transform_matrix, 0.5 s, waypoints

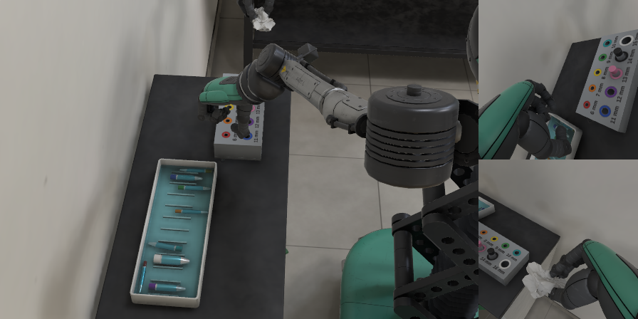R 499 -239 120, -7 36 -93, 97 22 1, 8, tips 11 29 125, 24 53 126, 7 51 128, -10 43 56, -22 42 51. L 520 81 107, 11 12 -99, -83 56 -2, 15, tips 17 -26 106, 17 -69 108, 7 -43 74, -10 -40 66, -21 -39 59. Base. Camera 385 897 960, 9 -65 -75, -99 -13 0
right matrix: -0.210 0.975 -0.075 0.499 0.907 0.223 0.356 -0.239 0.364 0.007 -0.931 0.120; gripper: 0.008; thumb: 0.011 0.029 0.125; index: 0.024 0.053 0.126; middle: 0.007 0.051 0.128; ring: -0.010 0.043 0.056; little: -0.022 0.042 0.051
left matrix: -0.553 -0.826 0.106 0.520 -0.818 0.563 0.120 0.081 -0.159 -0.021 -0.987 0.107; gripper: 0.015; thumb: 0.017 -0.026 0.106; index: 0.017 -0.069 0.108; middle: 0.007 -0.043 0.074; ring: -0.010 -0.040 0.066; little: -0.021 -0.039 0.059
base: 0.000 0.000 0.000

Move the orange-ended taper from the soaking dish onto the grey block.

right matrix: -0.211 0.975 -0.077 0.498 0.908 0.224 0.353 -0.239 0.361 0.004 -0.932 0.119; gripper: 0.000; thumb: 0.016 0.048 0.120; index: 0.022 0.045 0.123; middle: 0.005 0.041 0.122; ring: -0.011 0.043 0.057
left matrix: -0.633 -0.774 -0.006 0.543 -0.774 0.633 -0.004 0.156 0.007 0.002 -1.000 0.084; gripper: 0.011; thumb: 0.018 -0.027 0.107; index: 0.018 -0.063 0.108; middle: 0.007 -0.043 0.073; ring: -0.010 -0.041 0.066; little: -0.021 -0.039 0.058
base: 0.001 0.000 0.000
